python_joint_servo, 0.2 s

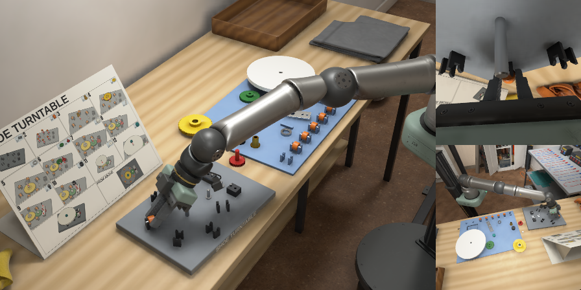R joints 17 81 52 29 -64 42 18, 913 -93 44, 63 -7 -77, 11 99 0, 22. Torso joints 465. Base. Camera 1254 827 1003, -39 -69 -61, -87 50 -1
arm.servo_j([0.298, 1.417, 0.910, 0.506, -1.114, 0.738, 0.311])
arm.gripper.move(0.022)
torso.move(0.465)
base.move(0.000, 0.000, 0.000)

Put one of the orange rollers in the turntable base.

arm.servo_j([0.299, 1.415, 0.910, 0.508, -1.114, 0.739, 0.312])
arm.gripper.move(0.000)
